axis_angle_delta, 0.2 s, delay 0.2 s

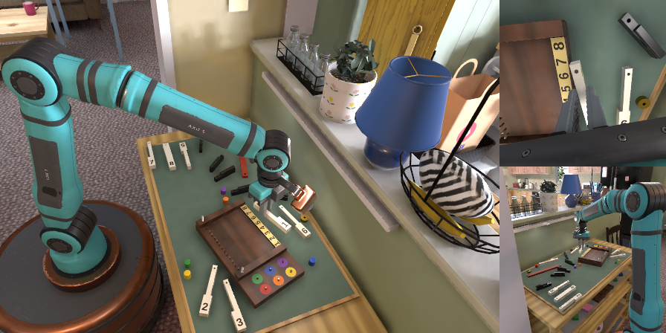R 685 149 79, 0 0 -100, 47 88 0, 11. Camera 805 -502 863, -19 70 -68, 95 31 5

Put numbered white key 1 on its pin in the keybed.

position: 0.0 -4.2 1.2; rotation: -0.02 -0.01 1.00 21.0; gripper: 0.8
